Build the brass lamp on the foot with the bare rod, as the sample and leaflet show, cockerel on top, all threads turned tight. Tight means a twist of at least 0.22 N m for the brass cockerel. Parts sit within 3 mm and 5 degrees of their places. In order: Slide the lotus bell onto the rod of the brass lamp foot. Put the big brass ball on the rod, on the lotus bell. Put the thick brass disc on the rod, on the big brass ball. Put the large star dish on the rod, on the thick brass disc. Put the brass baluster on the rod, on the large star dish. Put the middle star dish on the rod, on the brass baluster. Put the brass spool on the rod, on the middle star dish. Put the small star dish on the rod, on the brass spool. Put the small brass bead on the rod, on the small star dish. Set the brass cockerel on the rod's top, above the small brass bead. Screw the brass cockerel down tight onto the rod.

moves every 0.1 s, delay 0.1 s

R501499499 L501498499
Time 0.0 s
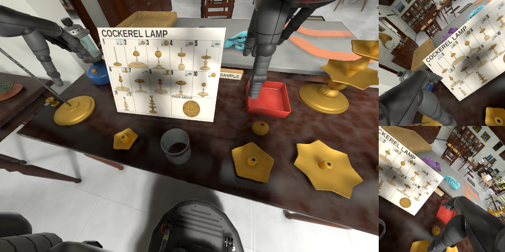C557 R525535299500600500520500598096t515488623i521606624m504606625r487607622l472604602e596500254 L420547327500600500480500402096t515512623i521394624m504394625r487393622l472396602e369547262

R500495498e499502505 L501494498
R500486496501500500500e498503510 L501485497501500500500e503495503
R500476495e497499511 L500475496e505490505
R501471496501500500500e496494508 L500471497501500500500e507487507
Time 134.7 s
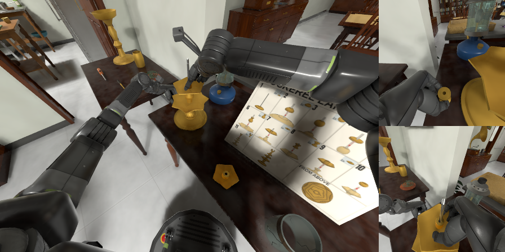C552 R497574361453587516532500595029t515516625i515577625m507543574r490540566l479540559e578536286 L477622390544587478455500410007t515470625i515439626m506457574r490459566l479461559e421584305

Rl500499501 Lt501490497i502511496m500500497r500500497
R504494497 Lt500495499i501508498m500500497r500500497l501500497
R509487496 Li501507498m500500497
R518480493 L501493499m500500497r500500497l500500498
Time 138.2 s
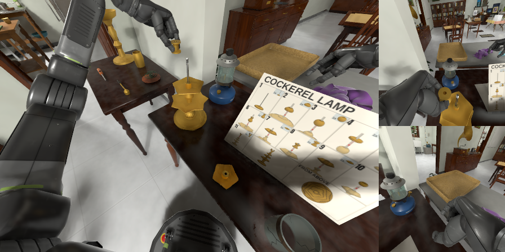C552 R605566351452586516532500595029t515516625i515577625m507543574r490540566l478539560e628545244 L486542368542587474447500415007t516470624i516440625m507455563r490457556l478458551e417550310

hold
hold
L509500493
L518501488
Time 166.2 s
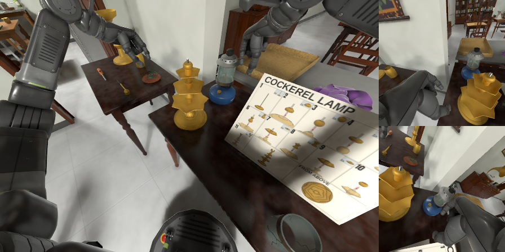C552 R544553352500600500487500599029t515516625i515577626m507543574r490540566l478539559e600526272 L456553371548587486473500404024t515481625i515426626m506457574r490459566l479461559e395558298

B481485529
B470476544
B462468557
B456462567
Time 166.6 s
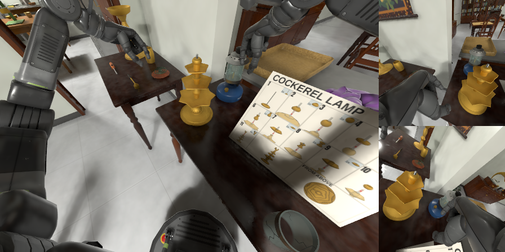C552 R544553351500600500487500599029t515516625i515577626m507543574r490540566l478539559e602526270 L456553370548587486473500404024t515481625i515426626m506457574r490459566l479461559e397558301

B453459573
B451457576
B452457575
B454459572
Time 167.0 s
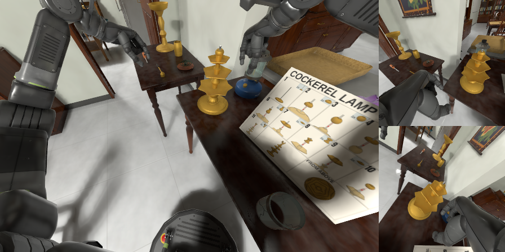C551 R545553352500600500487500599029t515516625i515577626m507543574r490540566l478539559e601526272 L456553371548587486473500404024t515481625i515426626m506457574r490459566l479461559e397558304

B459465563
B466472552
B475479539
B485487523
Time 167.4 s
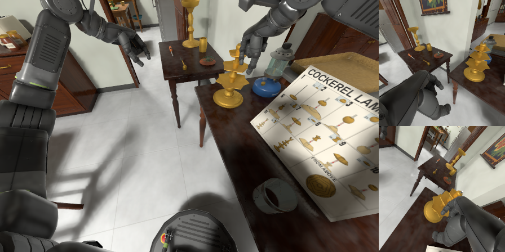C551 R544553352500600500487500599029t515516625i515577626m507543574r490540566l478539559e600526273 L456553371548587487473500404024t515481625i515426626m506457574r490459566l479461559e396558303

hold
hold
hold
hold
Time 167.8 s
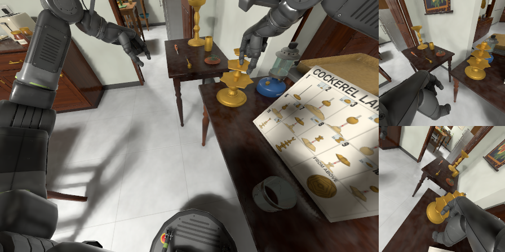C551 R544554352500600500487500599029t515516625i515577626m507543574r490540566l478539559e600526272 L456553371548587487473500404024t515481625i515426626m506457574r490459566l479461559e395558299

hold
hold
hold
hold
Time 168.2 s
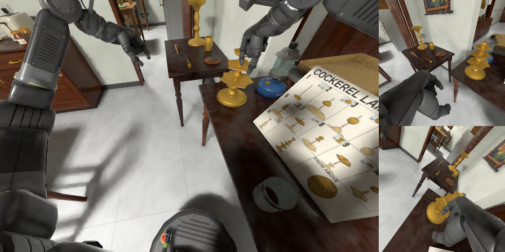C551 R544553352500600500487500599029t515516625i515577626m507543574r490540566l478539559e600526272 L456553371548587487473500404024t515481625i515426626m506457574r490459566l479461559e395558298

hold
hold
hold
R513495495t500497500i500504500
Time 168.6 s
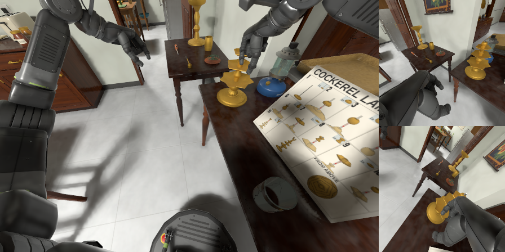C552 R544554352500600500487500599029t515516625i515577626m507543574r490540566l478539559e600526272 L456553371548587486473500404024t515481625i515426626m506457574r490459566l479461559e395558298

R526492491t500493500i500508500
R541488487500499500500i500507500
R548486484
R554486482500498500500e528504473
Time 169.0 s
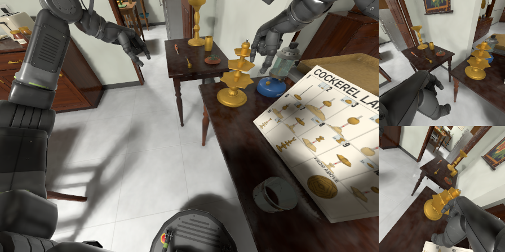C552 R555551349500600500486500599038t515511625i515584626m507543574r490540566l478539559e606527268 L456553371548587486473500404024t515481625i515426626m506457574r490459566l479461559e395558298

R557486481500498500500e527504472
R558488481500498500500e525505472
R558490481500498500500e523507472
R558492480500497500500e521509474
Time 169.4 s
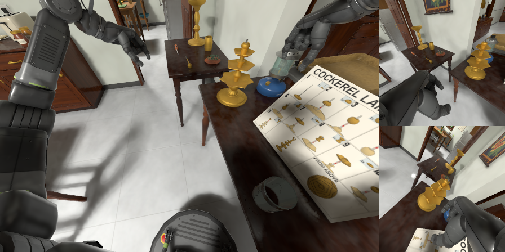C551 R576546342500600500484500599039t515510625i515584626m507543574r490540566l478539559e616528257 L455553371548587486473500404024t515481625i515426626m506457574r490459566l479461559e395558298

R558494479500497500500e519509474
R557496479500496500500e517510474
R558499478500496500500e515508476
R557504478500496500500
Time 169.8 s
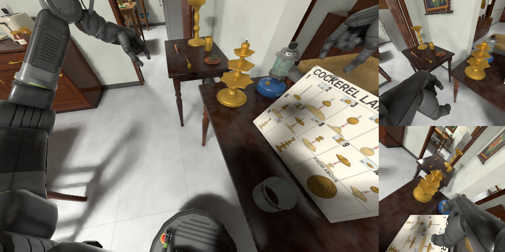C551 R599544334500600501479499598039t515510625i515584626m507543574r490540566l478539559e624532246 L455553371548587486473500404024t515481625i515426626m506457574r490459566l479461559e395558298

R556507477500496500500
R554513476499495500500
R553516476499494499500
R550522476500494499500
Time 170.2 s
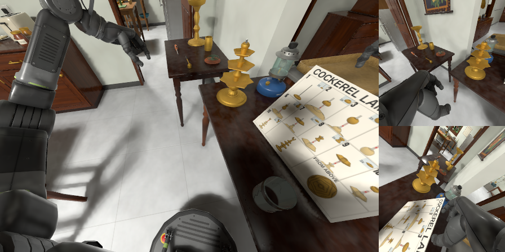C551 R621548325499600500473500596039t515510625i515584626m507543574r490540566l478539559e629537236 L455553371548587486473500404024t515481625i515426626m506457574r490459566l479461559e395558298

R547527476500494500500e508514477
R544534476500494500500e507514477
R540537476500493500500
R536542477500493499500
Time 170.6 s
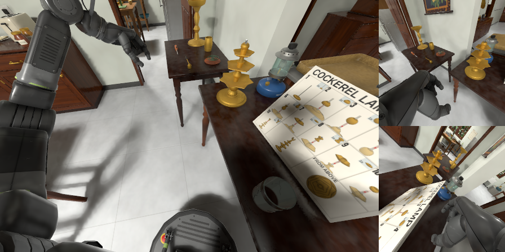C551 R637558318499600500466500594039t515510625i515584626m507543574r490540566l478539559e633543228 L456554371548587486473500404024t515481625i515426626m506457574r490459566l479461559e395558298

R533545478500493500500
R529548481500493500500
R526549482500492500500
R523549485500493499500
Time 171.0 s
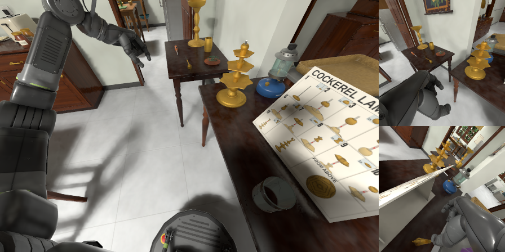C551 R651576310499600500457500590039t515510625i515584626m507543574r490540566l478539559e635549222 L456554371548587486473500404024t515481625i515426626m506457574r490459566l479461559e395559299

R518546489500493499500
R512537496500495500500
R507527500500496500500
R503513502
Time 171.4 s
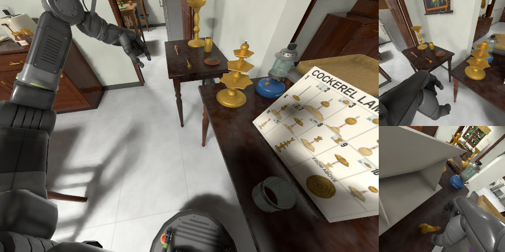C551 R659596306499600500449500586039t515510625i515584626m507543574r490540566l478539559e635554221 L456554371548587486473500404024t515481625i515426626m506457574r490459566l479461559e395559299

R500504500
hold
hold
hold
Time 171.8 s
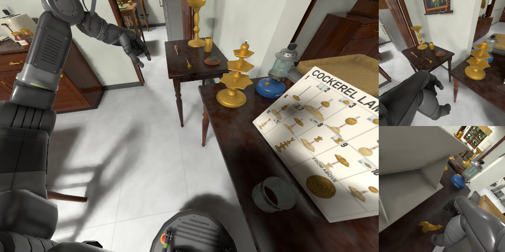C551 R660598306500600500448500585039t515510625i515584626m507543574r490540566l478539559e634555222 L456554371548587486473500404024t515481625i515426626m506457574r490459566l479461559e395559299

hold
hold
R498498500
R497498501
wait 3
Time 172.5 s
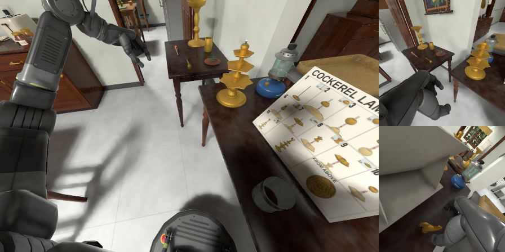C551 R659598307500600500448500585039t515510625i515584626m507543574r490540566l478539559e634555223 L456554371548587486473500404024t515481625i515426626m506457574r490459566l479461559e395559299

hold
Rt500498500i501503501m499500504r500500501
Rt500492500i502510500m499501518r500498510l501499504
Rt500484500i504513500m498519540r498508536l501499524
Rt500481498i505517498m498550544r497537553l497520545
Rm499559531r495563543l493556541
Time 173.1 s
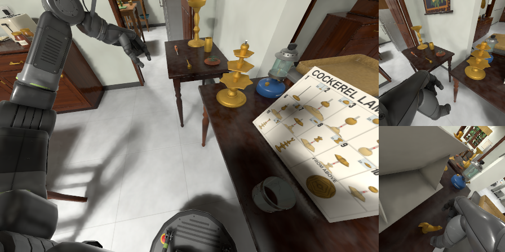C551 R659598307500600500448500585053t515501625i517594626m505545595r490538580l480537567e634555223 L456554371548587486473500404024t515481625i515426626m506457574r490459566l479461559e395559299

Rm500544510r498553519l492562518
Rr501528501l496539499
Rm500506499r502513498l499517494
Rl500507496
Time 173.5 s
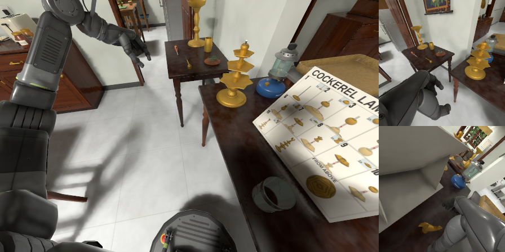C551 R659598306500600500448500585096t515489623i521605624m504603626r486597624l472593607e634555223 L456554371548587486473500404024t515481625i515426626m506457574r490459566l479461559e395559299

Rr500505499
Rl500502499
hold
hold
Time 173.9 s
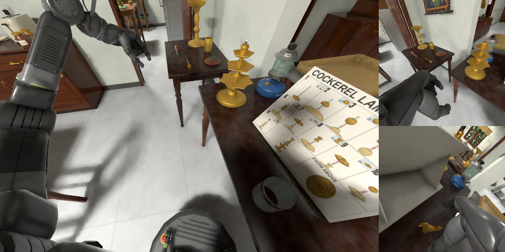C551 R659598307500600500448500585096t515488623i521605624m504606625r488606622l472604602e634555223 L456554371548587486473500404024t515481625i515426626m506457574r490459566l479461559e395559299

hold
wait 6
R500501498500496500500t500507501i500494501m500498500r500498500l500499501
R500504496501493500500t500513501i500489501m500492500r500492500l501495503e501498507
R500506496500490500500t500516501i500486501m500488500r500488500l501492504
